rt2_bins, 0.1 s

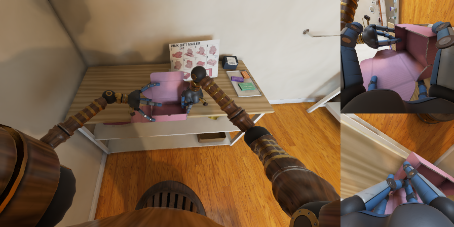R 691 -40 870, -1 6 -100, 4 100 6, 0, tips 0 32 155, 32 5 190, -5 40 191, -33 3 190. L 649 183 930, 24 -92 -31, -73 4 -68, 195, tips 0 118 174, 117 0 174, 0 -118 174, -124 -3 171. Base. Head 8 55. Camera 108 12 1607, 57 8 -82, 14 -99 0

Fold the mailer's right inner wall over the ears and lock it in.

0 128 128 130 130 127 141 255 128 127 130 131 128 128 129 128 128 128 128 128 128 128 128 128 128 128 0 128 128 128 128 128 128 128 128 128 128 128 128 128 128 128 128 128
